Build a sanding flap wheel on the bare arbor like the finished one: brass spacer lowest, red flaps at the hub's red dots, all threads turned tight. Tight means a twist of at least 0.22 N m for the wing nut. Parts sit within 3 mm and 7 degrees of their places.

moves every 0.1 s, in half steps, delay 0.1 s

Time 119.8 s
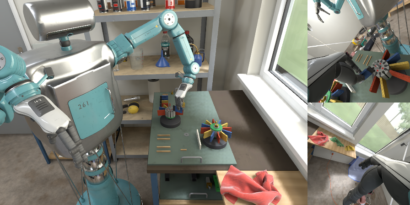C531 R444581336500600500581500441096t515488623i521606624m504606625e379578315 L529653483497600496551505586000t515460625i516444626m507455563e514544516

L499504498
hold
L498502501
L498502501
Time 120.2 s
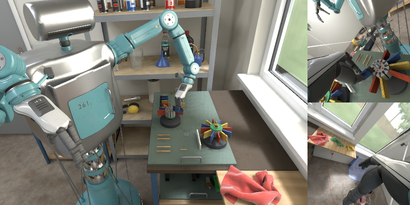C531 R444581336500600500581500441096t515488623i521606624m504606625e379578315 L528653483497600496551505586000t515460625i516444626m507455563e515544516

hold
hold
hold
L500510500501500502500
L500520500
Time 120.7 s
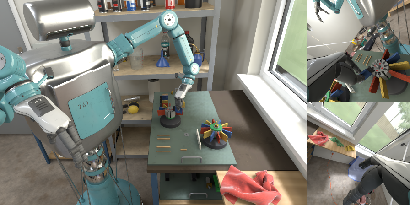C531 R444581336500600500581500441096t515488623i521606624m504606625e379578315 L528654483497600496551505586000t515460625i516444626m507455563e515544516

L502526499501500502500
L500526500502500503500
L500524500t503489496
L500520500t502492497i501508497
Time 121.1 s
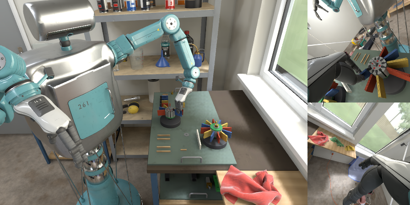C531 R444581336500600500581500441096t515488623i521606624m504606625e379578315 L528659483495600498551504586000t515460625i516444626m507455563e517549515

L500512500t500497499i500503499
Lt499500500i500499500
Lt500501500i500499500
Lt500502500i500498500
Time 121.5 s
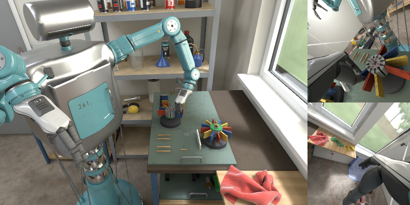C531 R444581336500600500581500441096t515488623i521606624m504606625e379578315 L528661483495600498551504586000t515461625i516443626m507455563e518551515

Lt500502500i500498500
Lt500507500i499495500m500500502
Lt500506500i499496500m500500504
Li499498500m500500505
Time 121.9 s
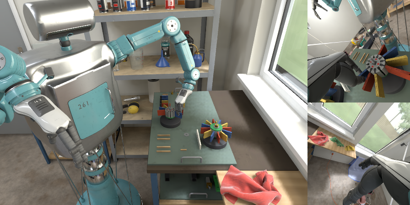C531 R444581336500600500581500441096t515488623i521606624m504606625e379578315 L528661483495600498551504586004t515466625i516439626m507455564e518551515

Lm499502507
Lm499501506
L500494500m500500505
L500486500m500500502
